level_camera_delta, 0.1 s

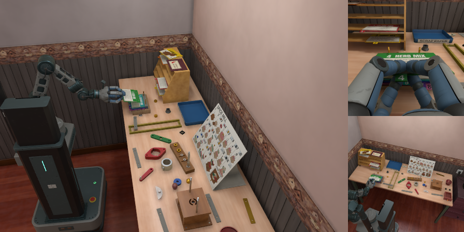R -337 1067 1618, 96 16 22, 5 69 -72, 6, tips 0 -11 157, 12 0 157, 0 13 157, -13 0 157. Base. Camera 1184, 1 61 79, 100 -1 0

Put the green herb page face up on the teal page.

R503501501501501499494t499527481i462499467m498461468r541499466 B500500500
